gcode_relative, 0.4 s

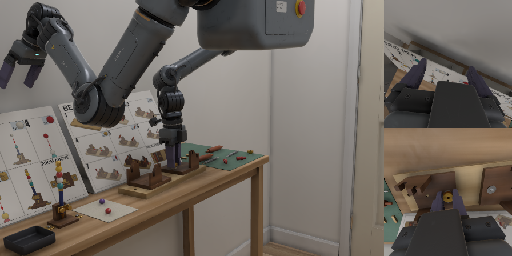R 376 -111 48, 0 0 -100, -16 99 0, 23. L 614 291 344, 48 21 -85, 26 -96 -8, 94. Base. Camera -584 1007 464, 61 -77 -20, -79 -61 -2

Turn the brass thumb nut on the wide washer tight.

T1 G91 G1 X0.2 Y0.3 Z0.0 A-0.1 B0.0 C-47.7 S0.5
